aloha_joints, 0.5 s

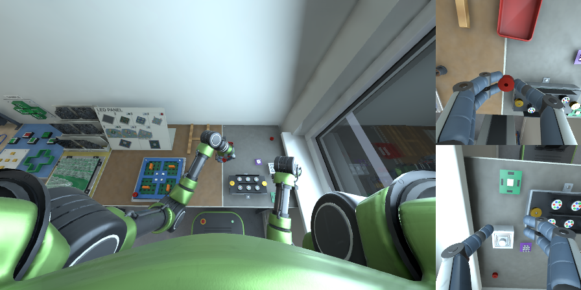R joints 13 -20 126 -37 -89 -116, 333 -346 978, 0 0 -100, -14 99 0, 50, tips 0 -34 146, 12 33 147, -12 33 147. L joints -27 6 102 36 -87 120, 446 -42 981, 0 -1 -100, -3 -100 1, 17, tips 0 16 145, 12 -18 146, -12 -19 146. Torso joints 767. Base. Head 0 60. Camera 99 -1 1756, 50 0 -87, 0 -100 0
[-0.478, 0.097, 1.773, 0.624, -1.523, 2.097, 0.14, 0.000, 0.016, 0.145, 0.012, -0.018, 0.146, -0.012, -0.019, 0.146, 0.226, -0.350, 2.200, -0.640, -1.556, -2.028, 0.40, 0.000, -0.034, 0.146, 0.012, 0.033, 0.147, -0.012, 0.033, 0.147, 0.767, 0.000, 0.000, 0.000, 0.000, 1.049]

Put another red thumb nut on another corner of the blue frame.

[-0.068, -0.051, 1.942, 0.630, -1.573, 2.073, 0.02, 0.000, 0.005, 0.141, 0.012, -0.009, 0.143, -0.012, -0.009, 0.143, 0.225, -0.349, 2.199, -0.642, -1.556, -2.027, 0.40, 0.000, -0.035, 0.145, 0.012, 0.033, 0.147, -0.012, 0.033, 0.147, 0.767, 0.000, 0.000, 0.000, -0.001, 1.049]
